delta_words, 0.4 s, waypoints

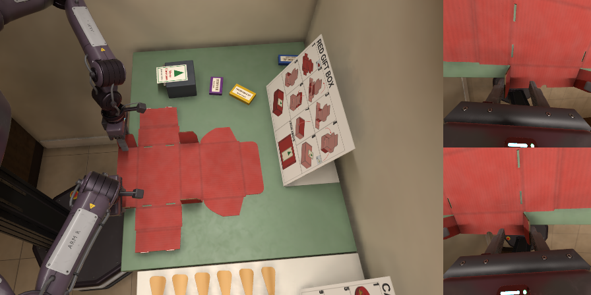R -316 987 315, -1 98 19, 8 19 -98, 51. L -332 987 525, 3 98 -18, 8 -18 -98, 50. Base. Camera 1055, 0 89 45, 100 0 0

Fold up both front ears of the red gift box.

R left 3 down 5 away 37 tipaway 8 tipleft 1 close 11 L right 4 down 6 near 36 tipnear 8 tipright 1 close 10 B500500500
